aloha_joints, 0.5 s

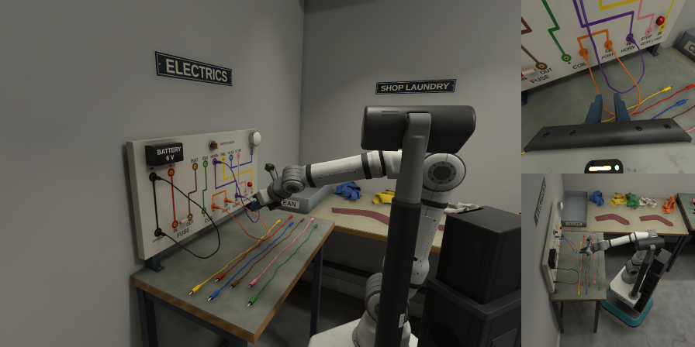R joints -45 -16 122 -40 32 52, 430 265 152, 74 26 -62, 33 -94 -1, 20. Torso joints 231. Base. Camera -420 597 492, 90 -37 -23, -38 -93 0
[-0.787, -0.279, 2.127, -0.690, 0.558, 0.912, 0.19, 0.231, 0.000, 0.000, 0.000]

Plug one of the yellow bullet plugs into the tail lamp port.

[-0.913, -0.365, 2.250, -0.952, 0.910, 1.449, 0.19, 0.231, 0.000, 0.000, 0.000]
